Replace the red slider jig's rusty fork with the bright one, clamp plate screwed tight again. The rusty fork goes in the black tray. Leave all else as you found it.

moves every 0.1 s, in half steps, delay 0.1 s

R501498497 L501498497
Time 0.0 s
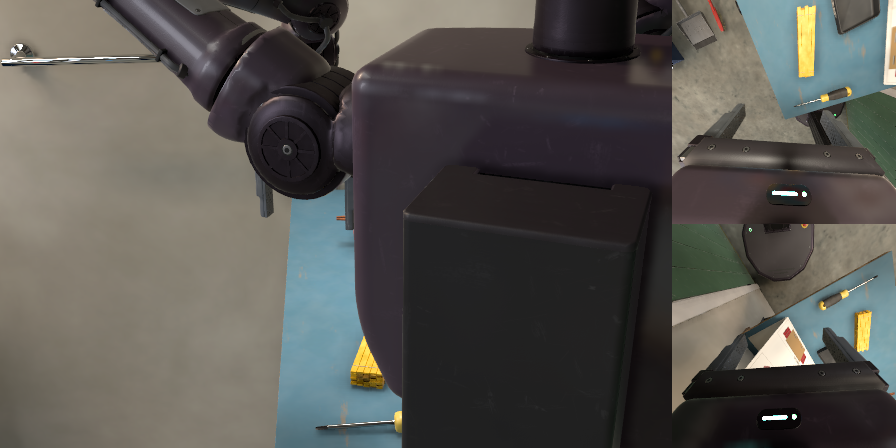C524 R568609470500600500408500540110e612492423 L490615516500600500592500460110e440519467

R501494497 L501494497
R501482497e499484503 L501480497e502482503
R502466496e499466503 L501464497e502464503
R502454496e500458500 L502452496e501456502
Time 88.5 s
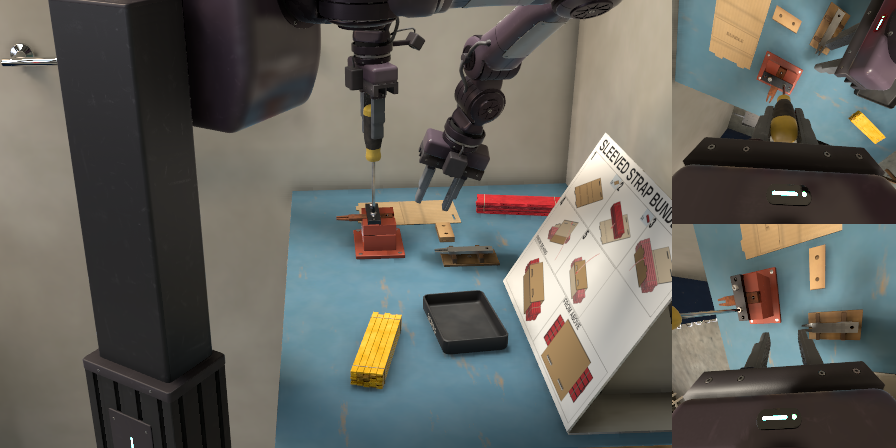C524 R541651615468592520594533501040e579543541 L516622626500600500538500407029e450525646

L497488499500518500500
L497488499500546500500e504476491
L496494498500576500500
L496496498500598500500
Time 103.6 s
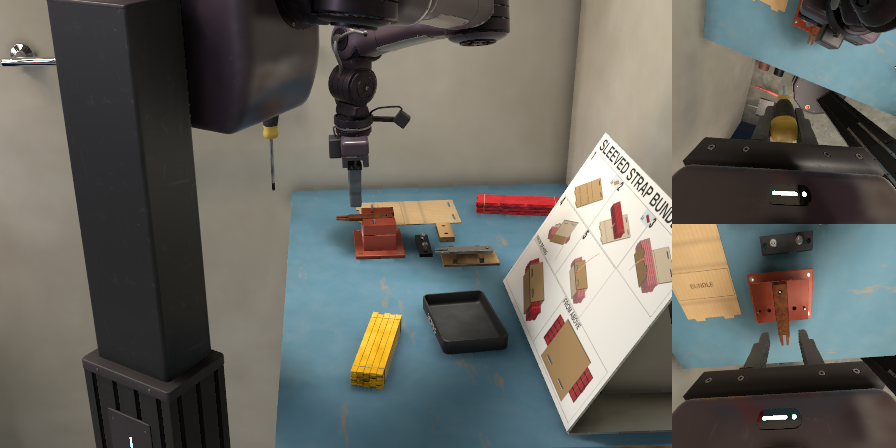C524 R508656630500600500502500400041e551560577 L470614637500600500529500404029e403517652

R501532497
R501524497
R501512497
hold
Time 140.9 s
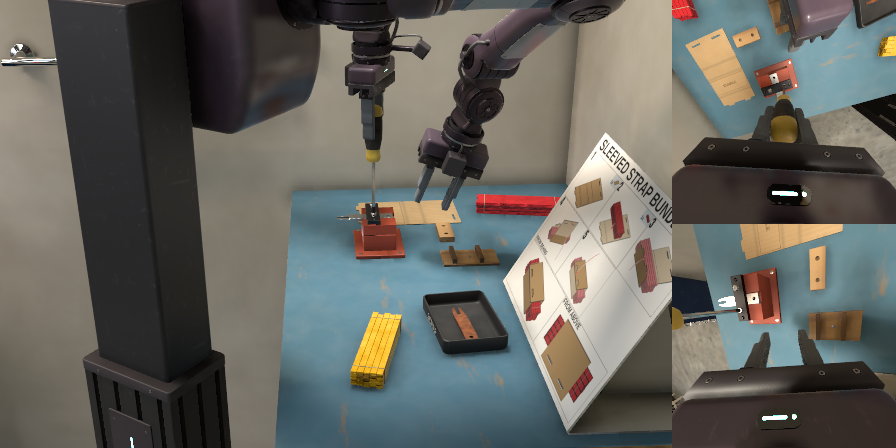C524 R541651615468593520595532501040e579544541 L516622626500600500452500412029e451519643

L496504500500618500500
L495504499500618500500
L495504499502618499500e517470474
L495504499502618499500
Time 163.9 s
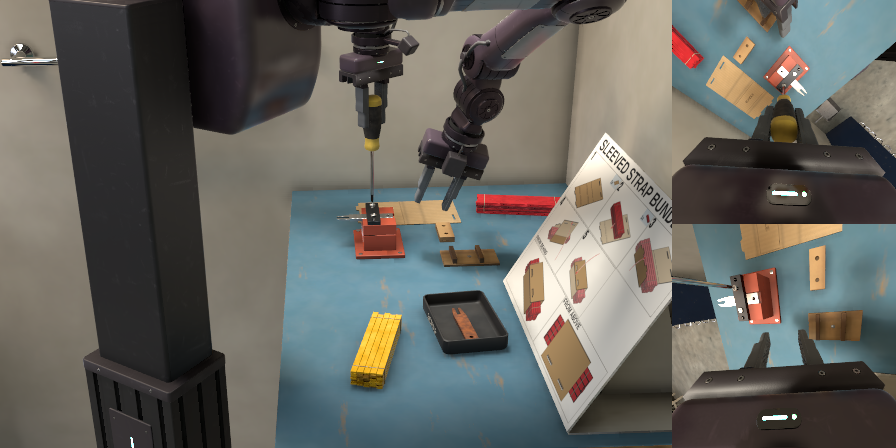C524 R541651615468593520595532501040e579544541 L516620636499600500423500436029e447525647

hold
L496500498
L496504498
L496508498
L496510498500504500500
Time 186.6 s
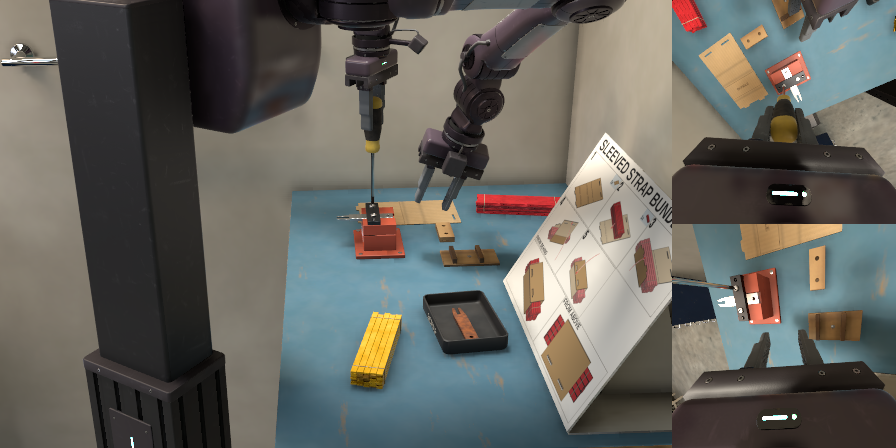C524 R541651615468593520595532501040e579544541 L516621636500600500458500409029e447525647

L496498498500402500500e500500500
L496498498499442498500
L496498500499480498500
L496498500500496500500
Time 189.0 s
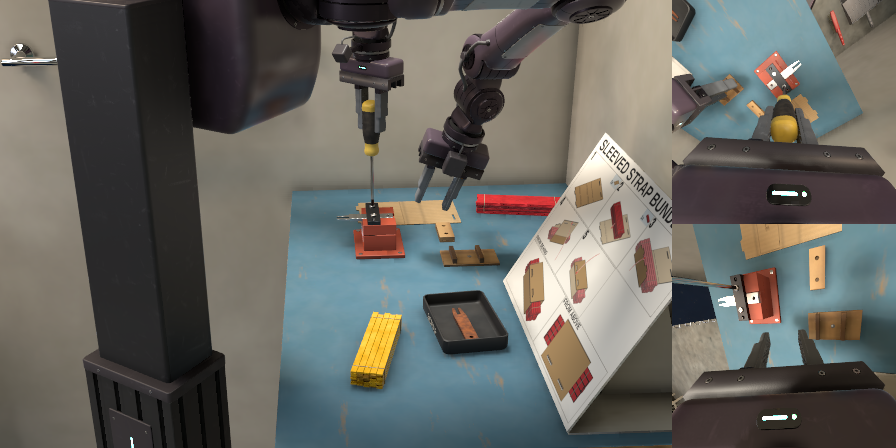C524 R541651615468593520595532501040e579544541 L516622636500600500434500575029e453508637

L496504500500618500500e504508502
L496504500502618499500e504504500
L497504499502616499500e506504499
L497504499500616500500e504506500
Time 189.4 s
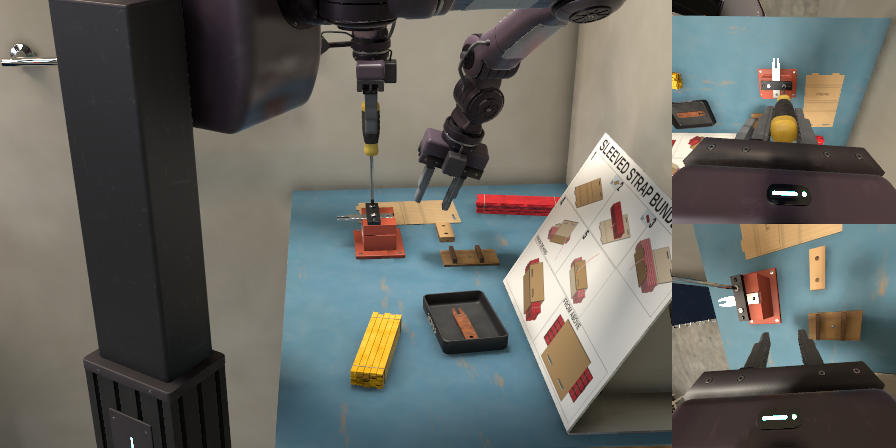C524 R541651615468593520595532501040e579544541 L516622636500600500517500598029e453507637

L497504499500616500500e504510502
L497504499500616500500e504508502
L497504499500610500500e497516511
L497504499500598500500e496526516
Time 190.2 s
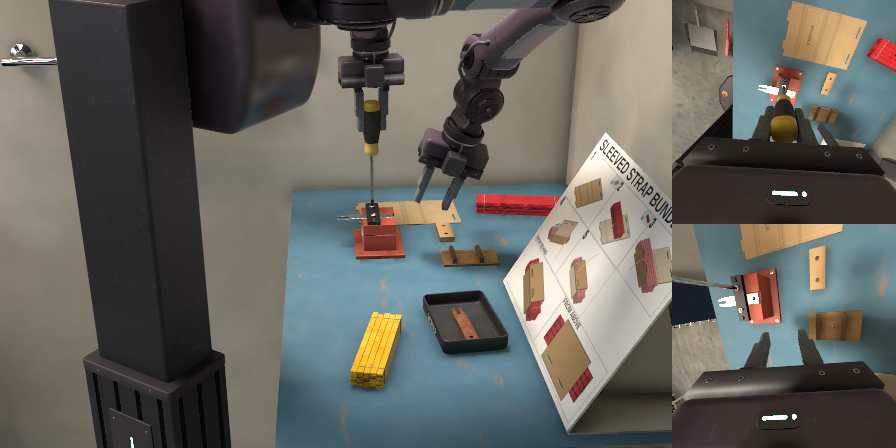C524 R541651615468593520595532501040e579544541 L516622636500600500599500514029e452510639

L496496498500492500500
L497488499500480500500
L497486499500454500500
L497492499500424500500
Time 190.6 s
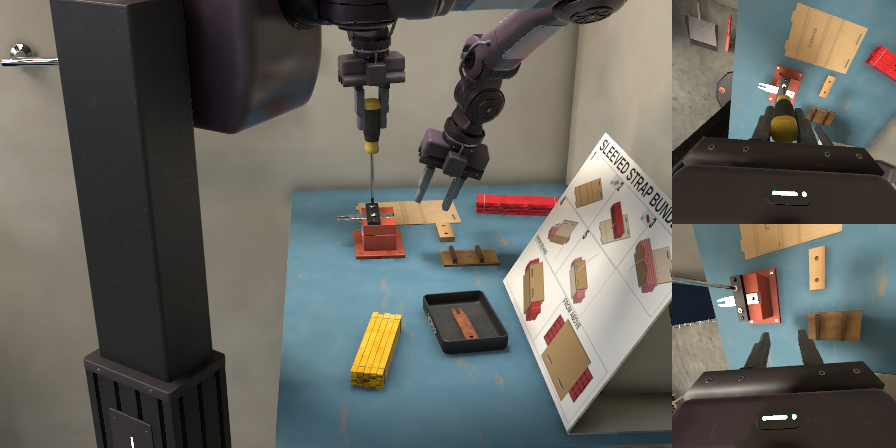C524 R541651615468593520595532501040e579544541 L516621636500600500597500526029e451510639

L496498498500404500500
L497498499500390500500
L497498499500386500500
L497500499502384499500
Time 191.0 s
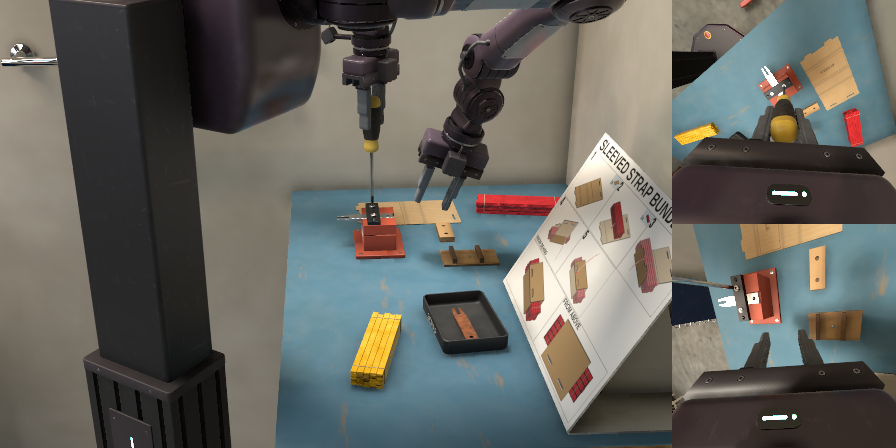C524 R541651615468593520595532501040e579544541 L516621636500600500552500586029e449515643

L495500499502384499500
L495498499500384500500e499532510
L497498499500384500500
L496498498500384500500e499520505
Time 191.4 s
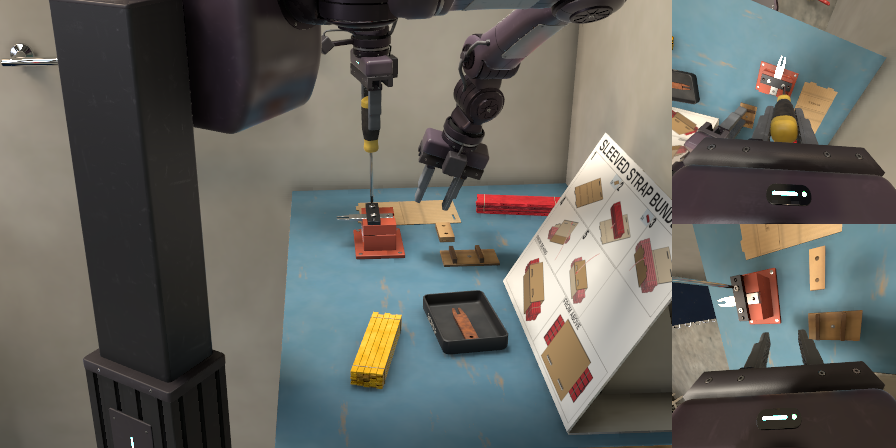C524 R541651615468593520595532501040e579544541 L516621636500600500465500594029e448523646

L496498498500384500500e501510502
L496498498500384500500e502500499
L497500499500384500500e500500500
L497498499500384500500e503500498
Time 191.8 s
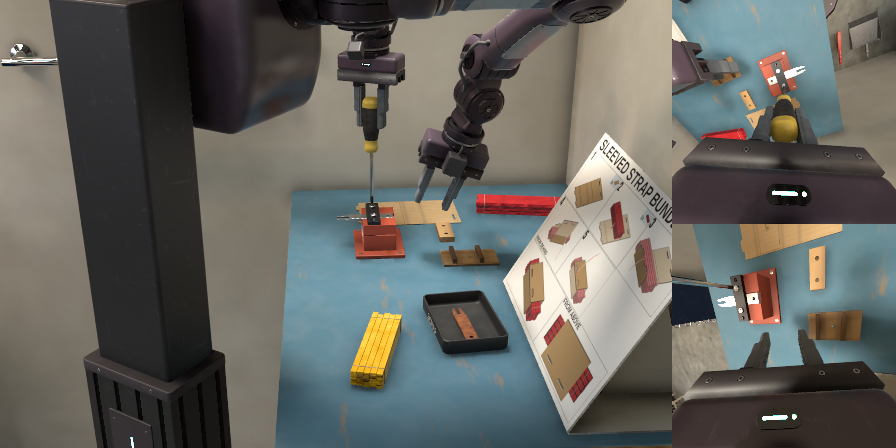C524 R541651615468593520595532501040e579544541 L516621636500600500405500531029e447525647

L497498499500384500500e506506499
L496498498500384500500e502500499
L495500499500384500500e503500498
L497498499500384500500e502502499
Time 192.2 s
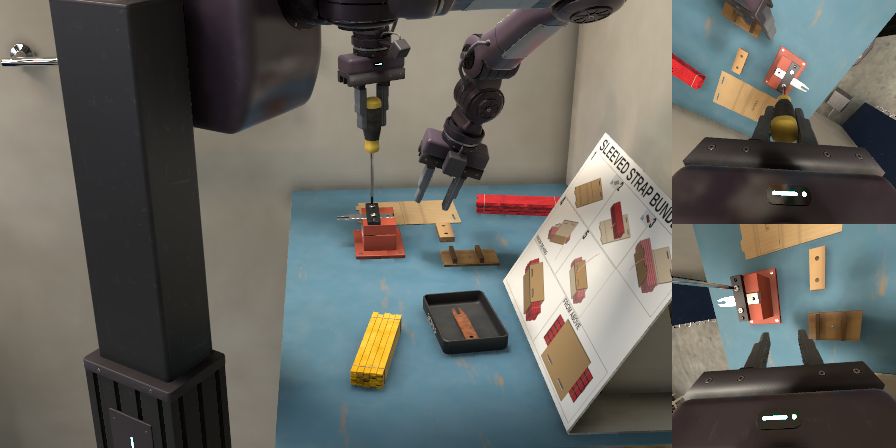C524 R541651615468593520595532501040e579544541 L516621636500600500416500445029e447525647

L497498499500384500500e502498499
L497498499500384500500e503506501
L496498498500390500500e506504499
L495498499500402500500e500502500
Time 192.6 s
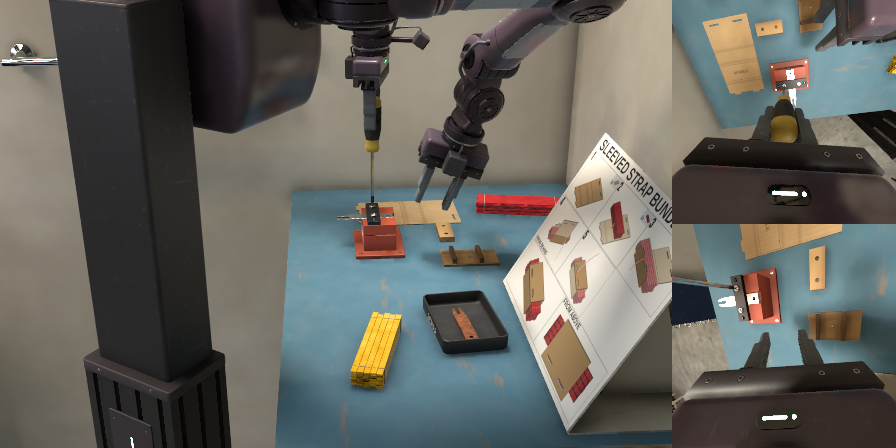C524 R541651615468593520595532501040e579544541 L516621636500600500490500401029e447525647

L497498499500442500500
L497498499500480500500
hold
hold
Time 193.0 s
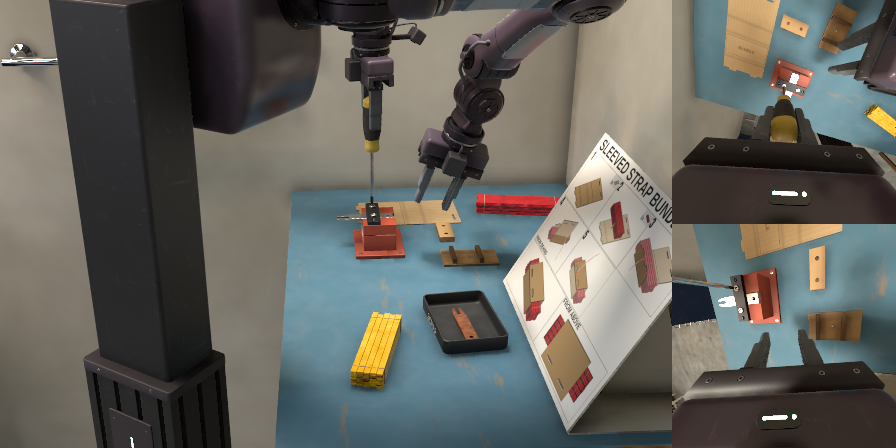C524 R541651615468593520595532501040e579544541 L516621636500600500526500404029e447526647

L496500498
L496504498
L497508499
L497510499500506500500
L496506498500540500500
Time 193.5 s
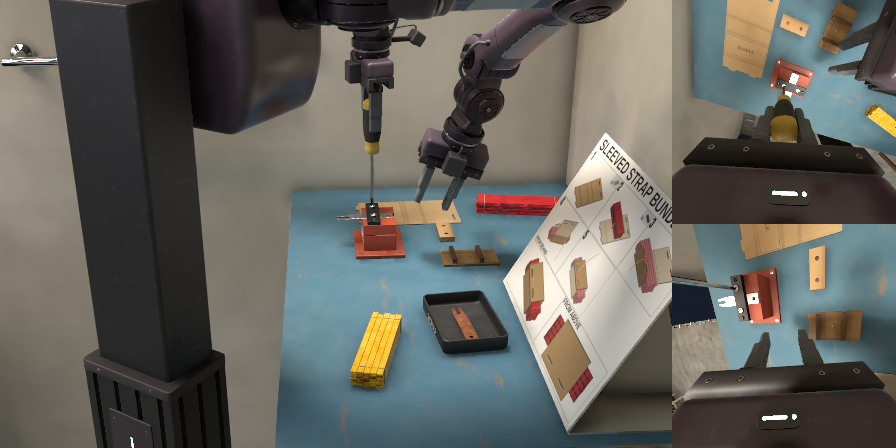C524 R541651615468593520595532501040e579544541 L516622636500600500526500403029e447526647

L496504498500578500500
L496504498500602500500e510476489
L496504498500612500500
L496504498500616500500e513468483
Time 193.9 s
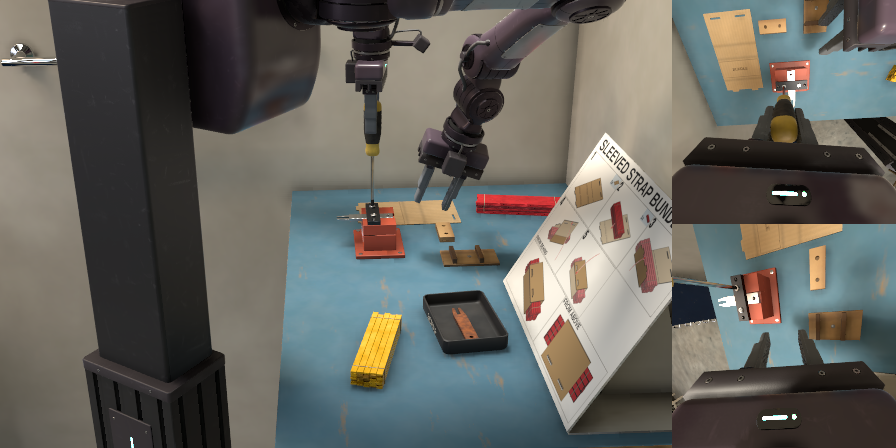C524 R541651615468593520595532501040e579544541 L516622636500600500476500403029e448523646

L495504499500618500500
L495504499500618500500
L496504498500618500500e517470478
L497504499500618500500
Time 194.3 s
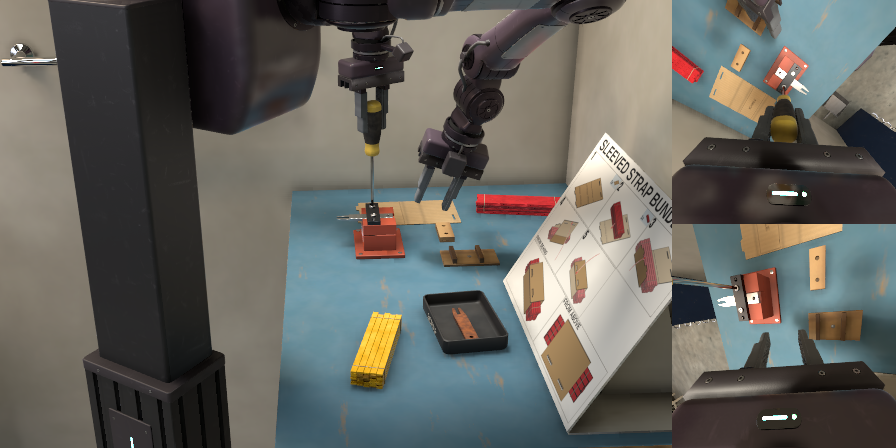C524 R541651615468593520595532501040e579544541 L516622636500600500409500458029e450516643

L496504498500618500500
L496504498502618499500
L496504498502618499500e511486484
L497504499500618500500e509500495
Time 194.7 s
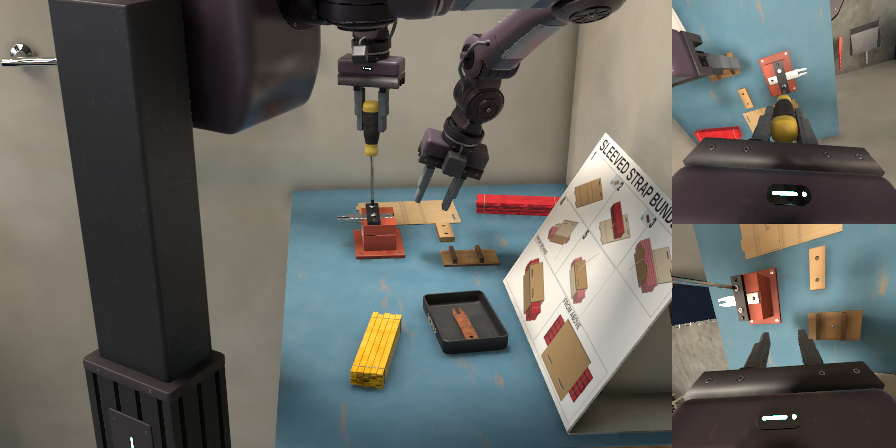C524 R541651615468593520595532501040e579544541 L516622636500600500411500545029e453509638

L496504500500616500500e505506501
L496504500500608500500e497518511
L496504500500594500500e494526517
L496504500499556498500
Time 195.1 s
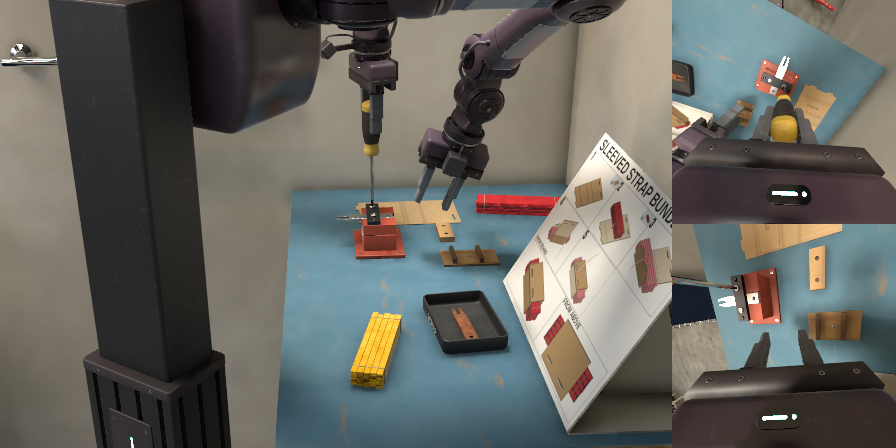C524 R541651615468593520595532501040e579544541 L516622636500600500476499597029e453509638

L496504500499520498500
hold
hold
L497504499500528500500e504510502
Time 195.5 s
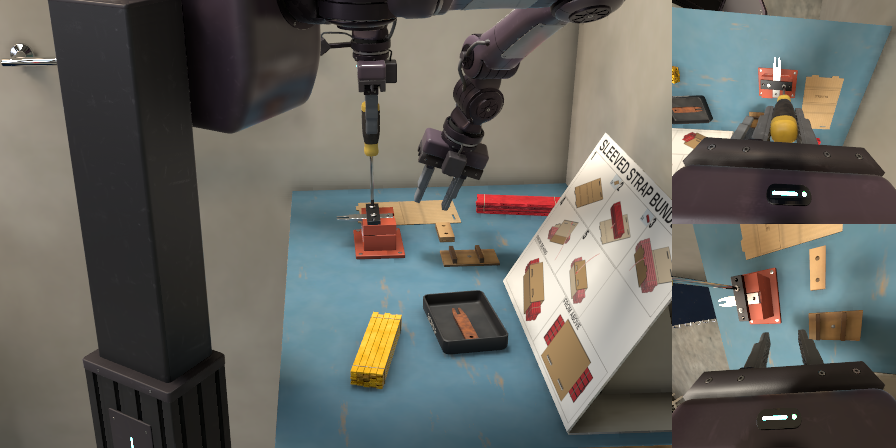C524 R541651615468593520595532501040e579544541 L516622636500600500501500600029e452510639

L497504499500550500500e504510502
L497504499502536499500
L496504498502514499500
hold
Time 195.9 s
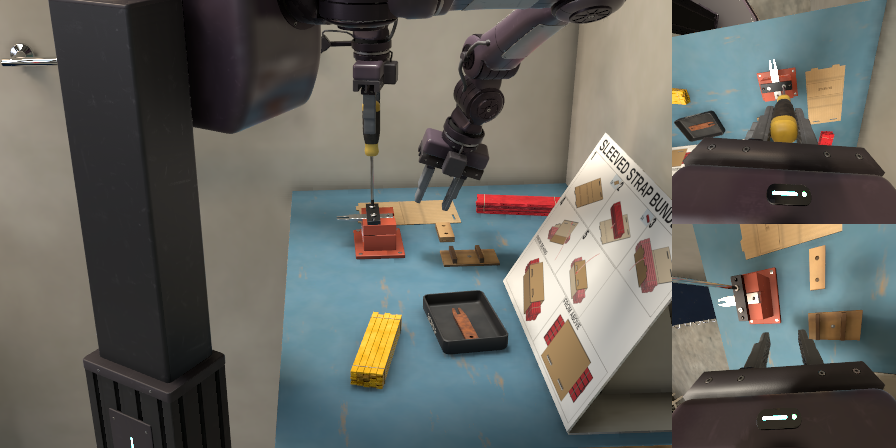C524 R541651615468593520595532501040e579544541 L516622636500600500522500598029e452511639

hold
R492484491505500497522 L496502500500492500500
R487468478513500495500 L496498500500480500500
R483450464520502490500 L496488498500484500500
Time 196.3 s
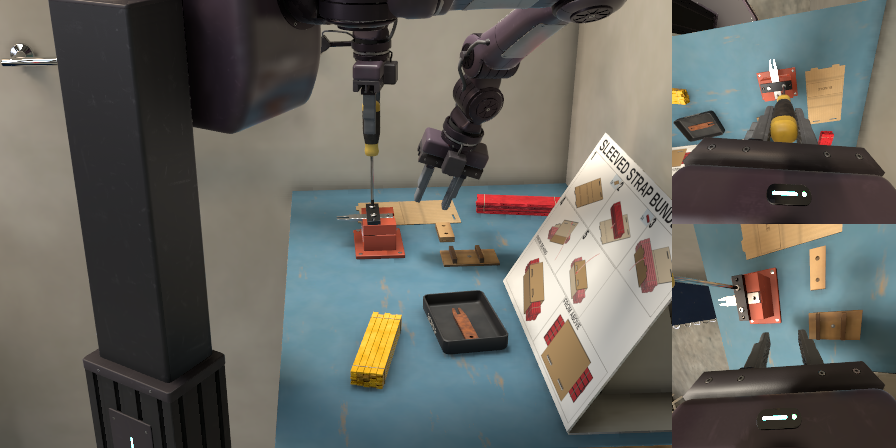C524 R540649614469593521595532501040e580543539 L516622636500600500520500598029e452511639

R477436453525502487500 L496474498
R473424446531502486500 L496456498499498498500
R470420450533500485500 L501450497495498499500
R473422474534500482500 L510468497483496499500
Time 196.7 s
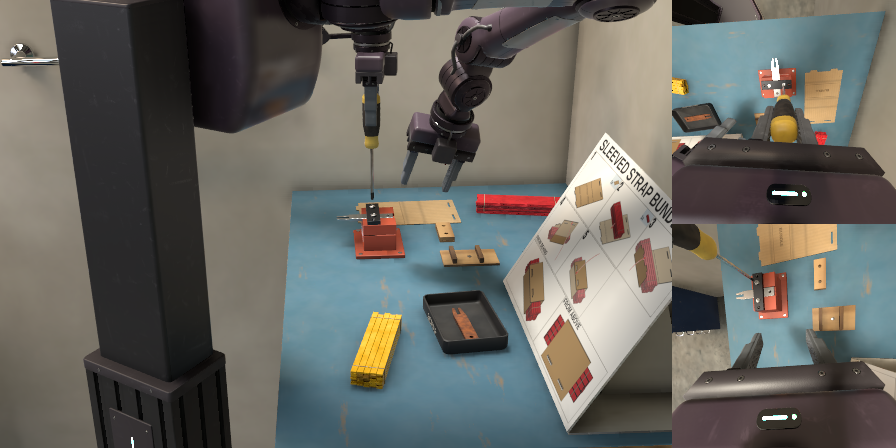C524 R536636605478589539597522505062e583540518 L516617636500600500512500599029e450509640

R475426505534502480500 L518494499470492497500
R479436547534504480500e502496503 L523510500465492495500
R483446577533502481500e506494545 L526514501465492495500
R486456583529502483500e509496562 L525514499463492496500
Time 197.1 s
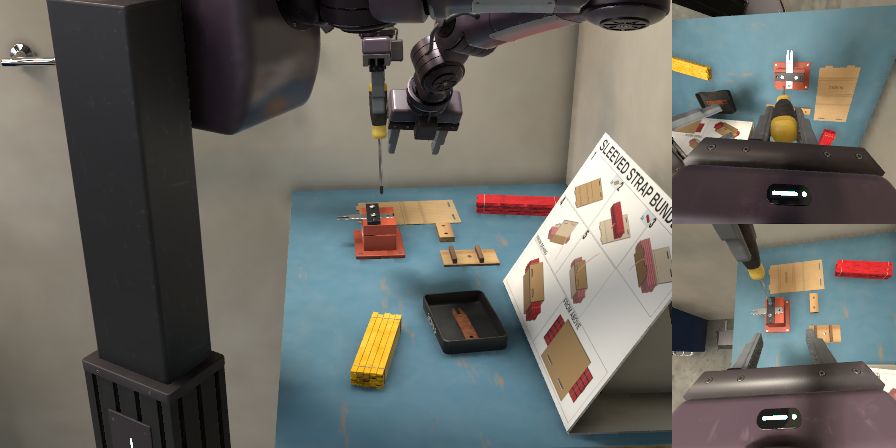C524 R531620606491578562600505507062e581539507 L520614634502598480508519598029e448512642

R488462574524502486500 L525510495464492494500
R491470555519502489500 L523506491466492494500
R492480533512502493500 L519506493467494496500
R495490515507500496500 L515506494475494496500
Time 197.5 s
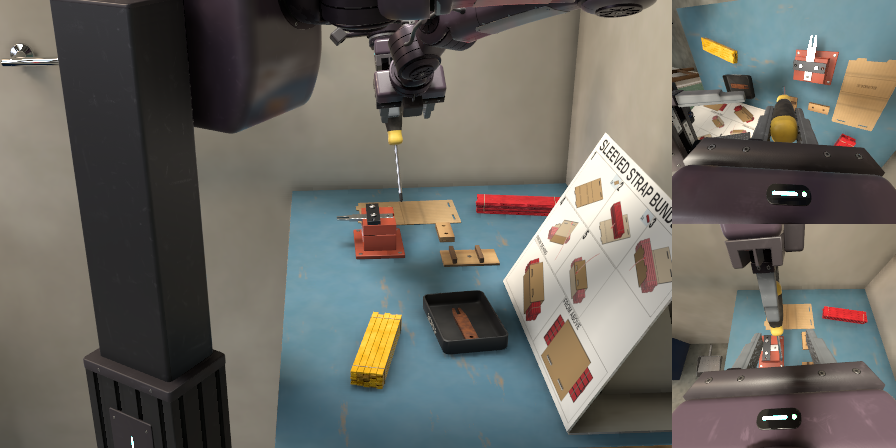C524 R530612623501566575600493506062e583539519 L526617635507589454503546589029e450523645

L511504496482496497500
hold
hold
hold
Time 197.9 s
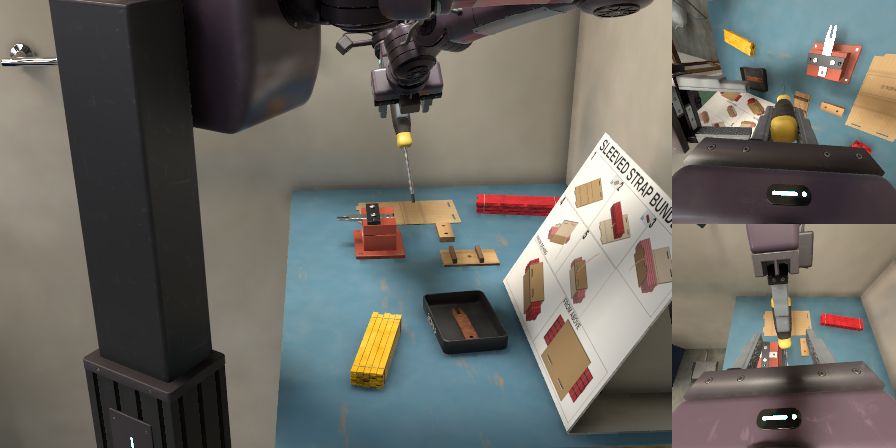C524 R529610624502564577599491505062e583539521 L529618634510581442502558581029e453529645

R495512512500502500500
R495528526
R497534534
R498530536
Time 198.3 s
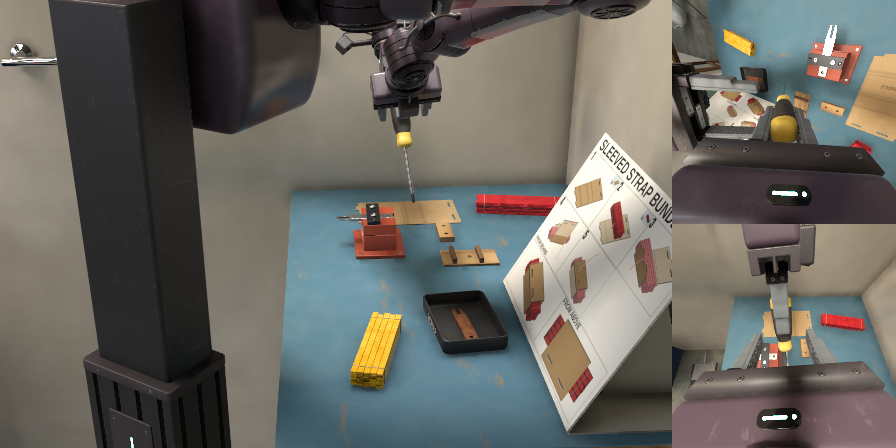C524 R529614627502564577599491504062e582540525 L529618634510581442502558582029e452529645

R498526532
R495520524
R495510512
hold
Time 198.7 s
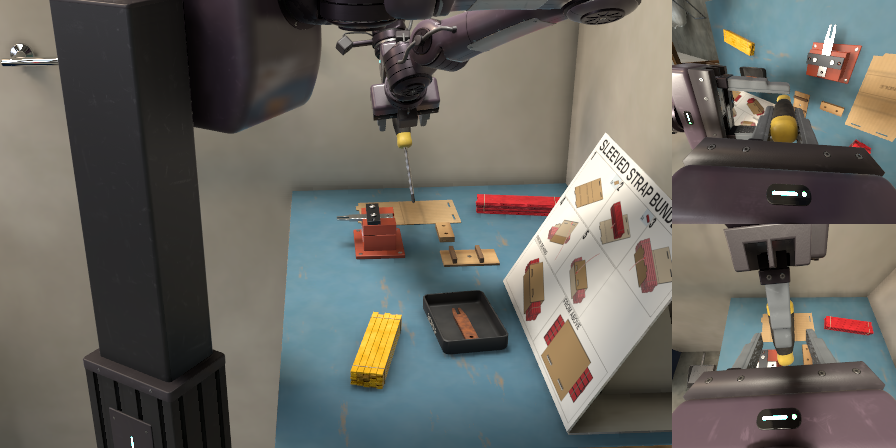C524 R529620635502564577599491504062e581543533 L529618634510581442502558582029e452529645

hold
R499498498500500500460
R497498499500500500460 L497498499
R497500499500500500460
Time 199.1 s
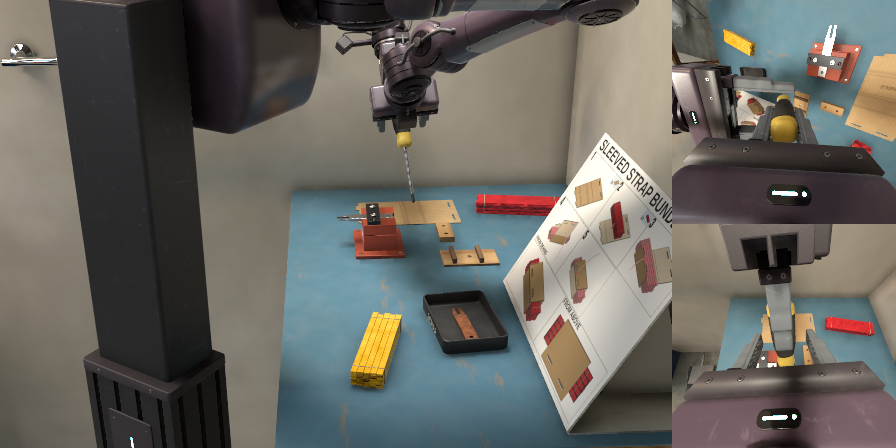C524 R529620635502564577599491505062e581543533 L529618634510581442502558582029e452529645

R497500499
R497498499500500500460
R497498499500500500460
hold
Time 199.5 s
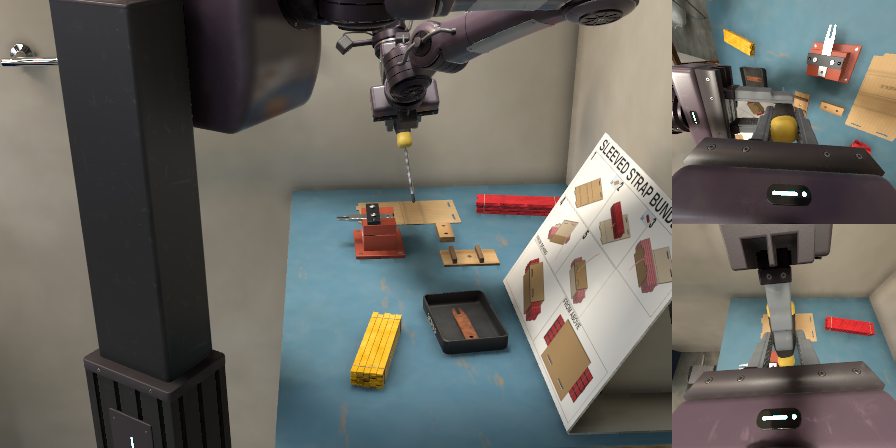C524 R529620635502564577599491505033e581543533 L529618634510581442502558582029e453529645

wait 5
L496498498499500498533
hold
R497498499
hold
hold
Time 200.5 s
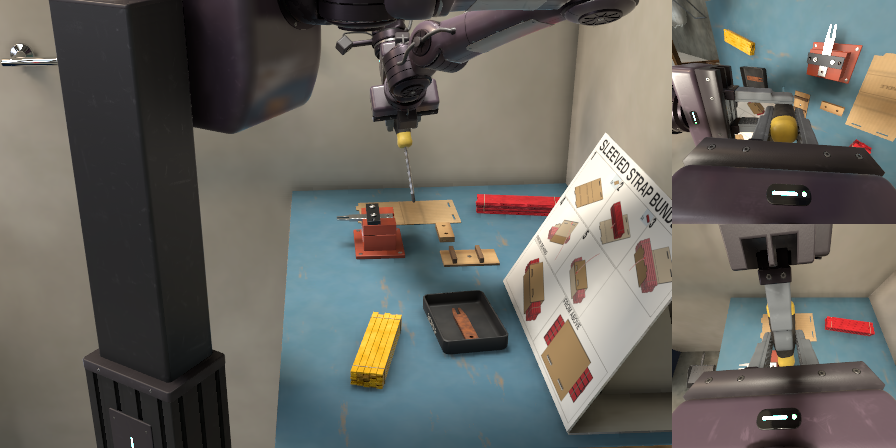C524 R529620635502564577599491505033e581543533 L529618634510581442502558581029e452529645

hold
hold
hold
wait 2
L493484509
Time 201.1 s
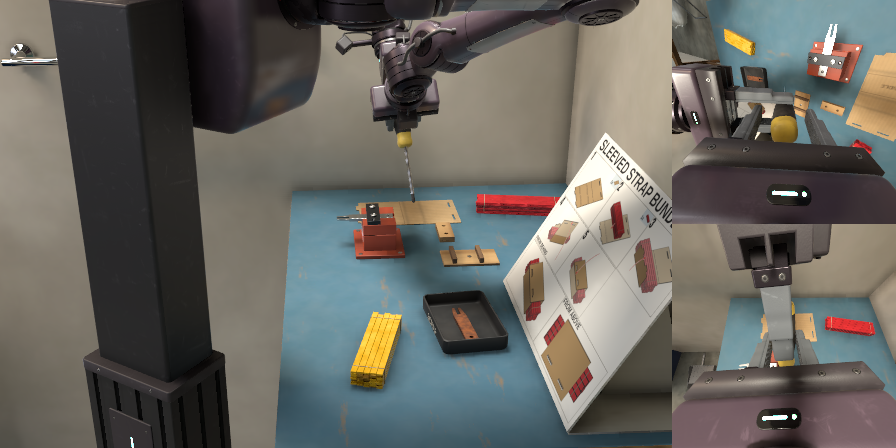C524 R529620635502564577600491505033e581543533 L529618634510581442502558581062e452529645

L492468521
L490452534
L489442539
L488438542
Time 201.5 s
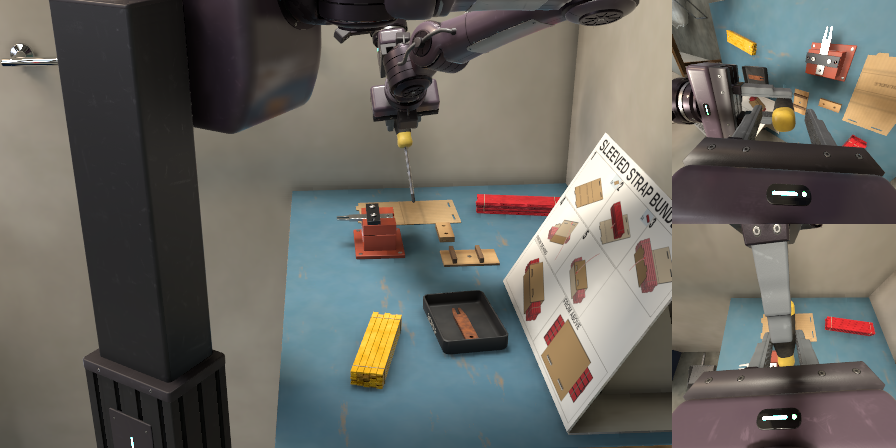C524 R529620635502564577600491505033e581543533 L529612638510581442502558581062e452525645

L489442537
L491454528
L492470518
L493486509
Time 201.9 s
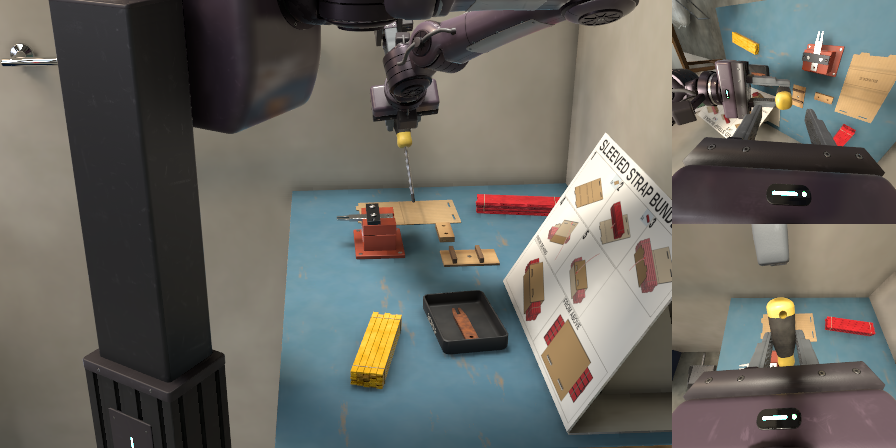C524 R529620635502564577600491505033e581543533 L527600647511581442502558581062e452519643

hold
L496498498
hold
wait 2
B500500497
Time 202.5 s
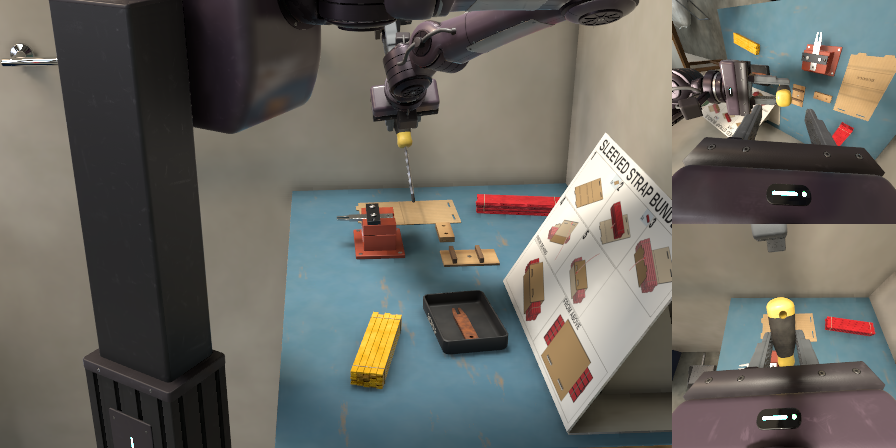C524 R529620635502564577600491505033e581543533 L527598648510581442502558581062e452518642

B498500487
B496500473
B494499460
L498498492501498502500 B493499449
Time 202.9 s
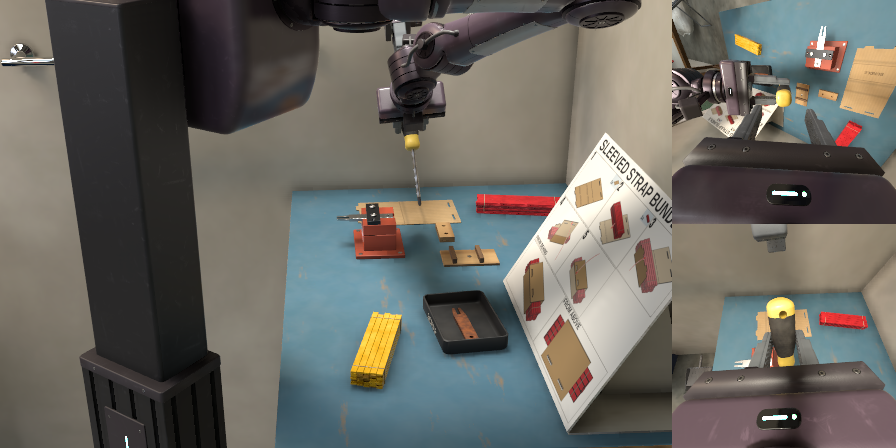C524 R534620630507564576600491499033e580543527 L532598644507581441507558581062e456518642

B491499440
B490500433
B490500429
B490499428
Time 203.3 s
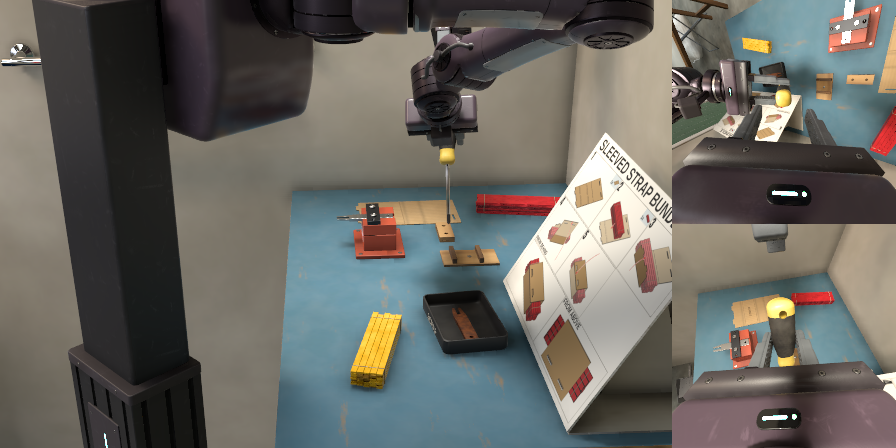C524 R549620608521564574598491480033e575543501 L550598622495581441521558579062e473518636

B490499431
B490500435
B492500442
L494498501 B493499452
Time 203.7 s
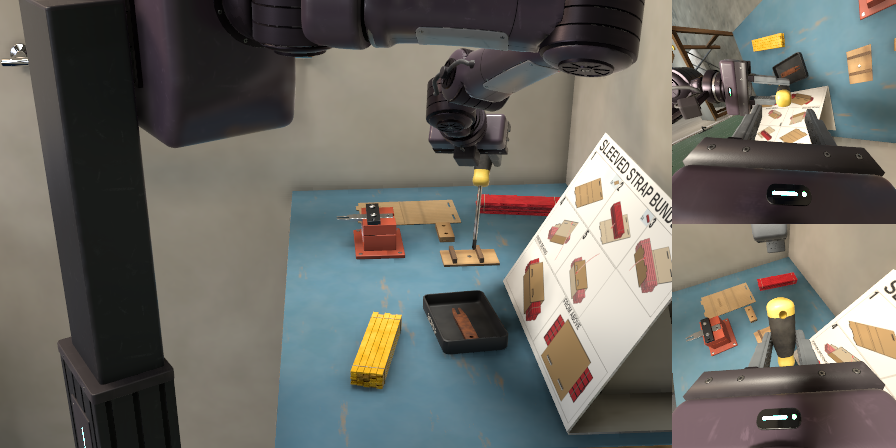C524 R559620582536564568591491460033e562543471 L563598595483581444537558572062e491518625

B495499463
B497500476
B499500490
hold
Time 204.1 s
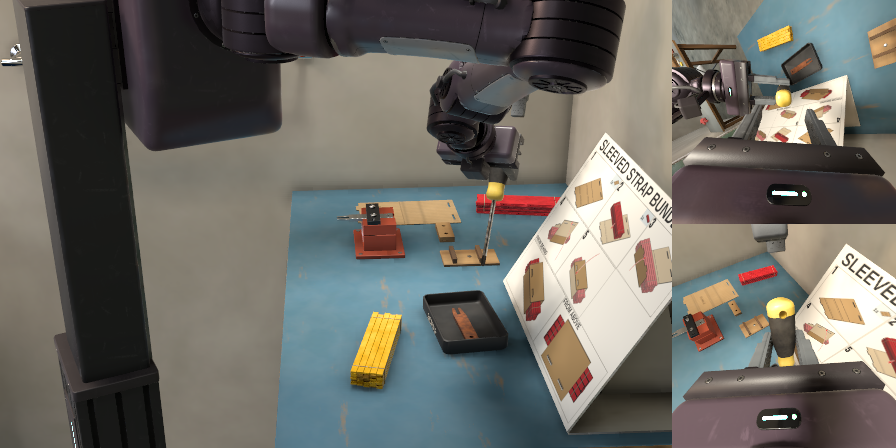C524 R563620569543564564587491451033e552543456 L567598582478581446544558569062e501518617

hold
hold
hold
hold
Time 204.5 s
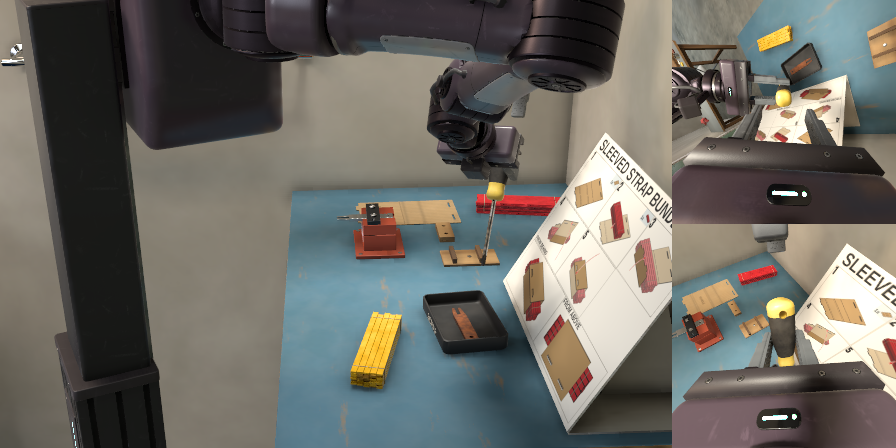C524 R563620570543564564587491451033e552543456 L567598583478581446544558568062e501518617

hold
hold
hold
hold
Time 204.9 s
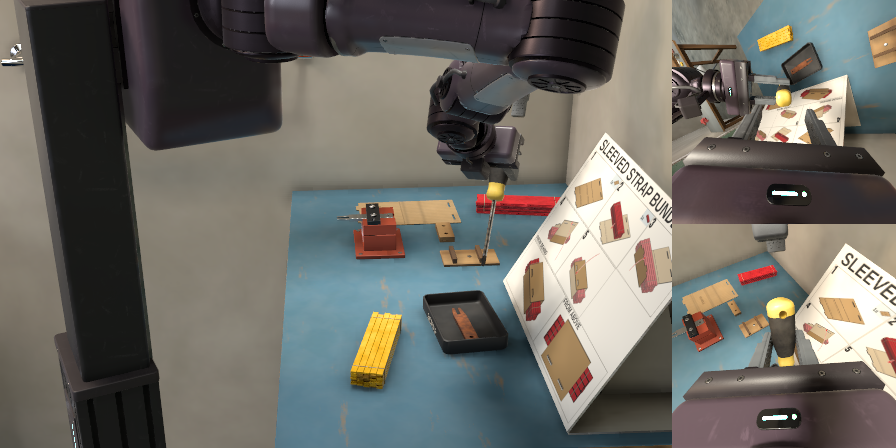C524 R563620570543564564587491451033e552543456 L567598582478581446544558568062e501518617

R490506483498506504500
R482514462494514510500
R476522440491522517500
R469528425490526522500
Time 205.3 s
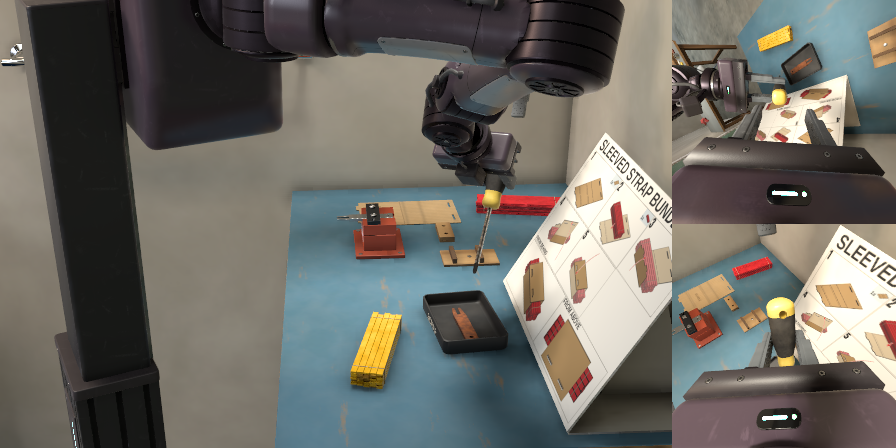C524 R560623564543568559583495445033e551544454 L567598582478581446544558568062e501518617

R464534412488530526500
R463538406486534527500
R461540402486536527500e487500478
R459540403484536528500
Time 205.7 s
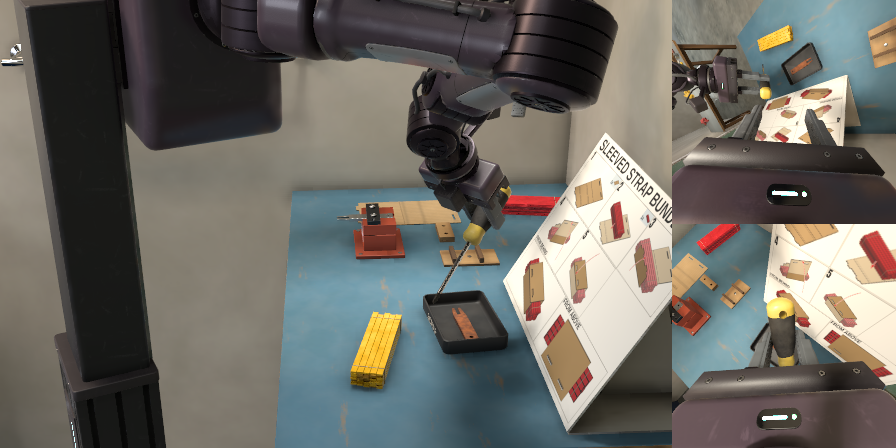C524 R553631544541581542568504427033e547545446 L567598582478581446544558568062e501518617

R459538403485534530500
R456538403485534530500
R456536403484534528500
R456536403484536528500
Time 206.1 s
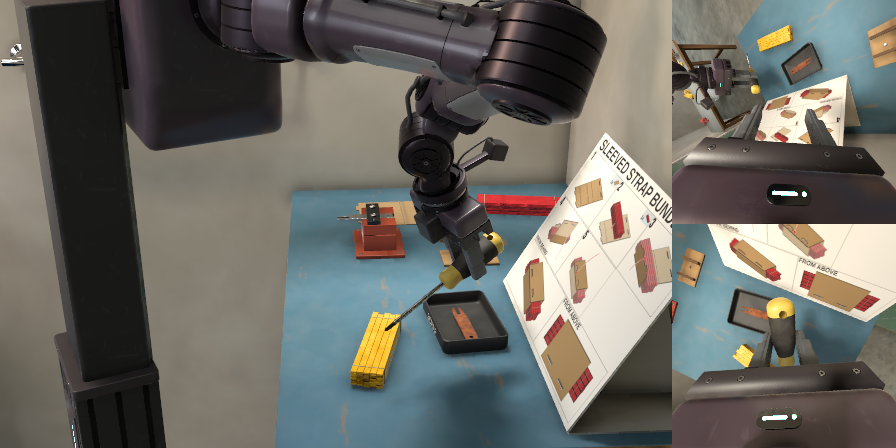C524 R544639523530592524545508411033e543546439 L567598582478581446544558568062e501518617

R454536404485536530500
R454536404487534529500
R456536407486532527500
R458538413488530526500
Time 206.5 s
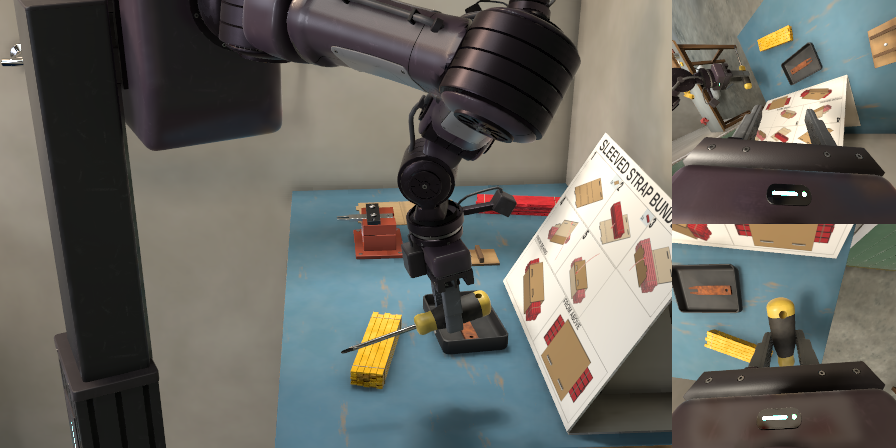C524 R534647501513599508518505402033e534546430 L567598582478581446544558568062e501518617

R468544435491524520500
R479550461493514511500e508504509
R490556483496506505500e519514521
R498556497499502503500e516524519
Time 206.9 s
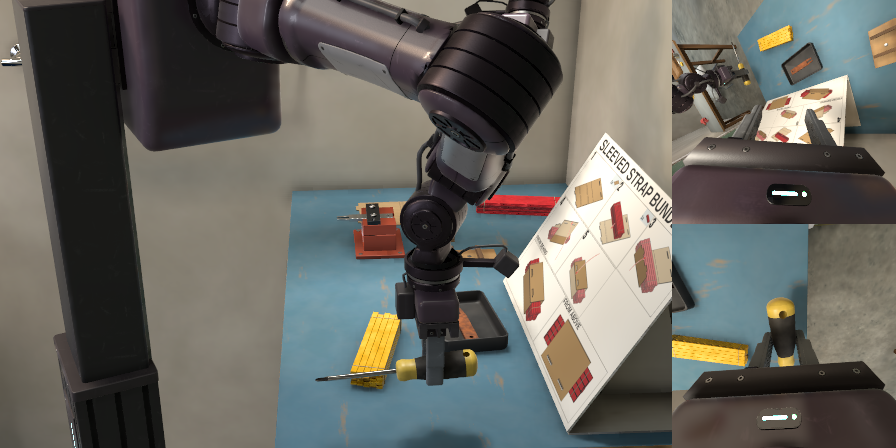C524 R528658489501600500502500400033e530547426 L567598582478581446544558569062e501518617

R496550500e512526516
R497538502
R496520500
hold
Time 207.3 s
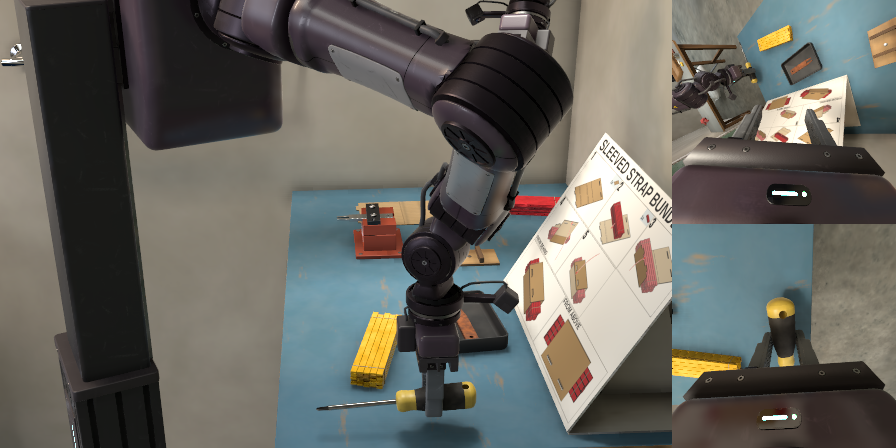C524 R528669489500600500501500400033e533552429 L567598582478581446544558568062e501518617

hold
hold
R498516501
R498532501499502498500
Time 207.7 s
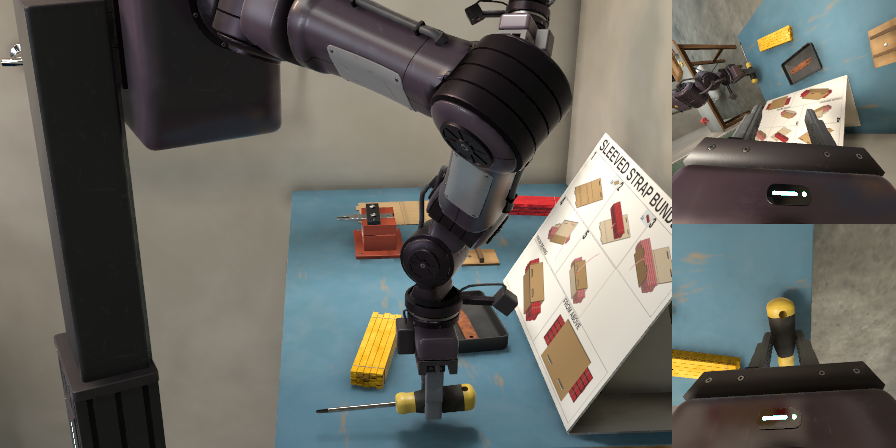C524 R528669489500600500501500400033e533552429 L567598582478581446544558568062e501518617

R497534499
R497526499500500500500
R497514502
hold
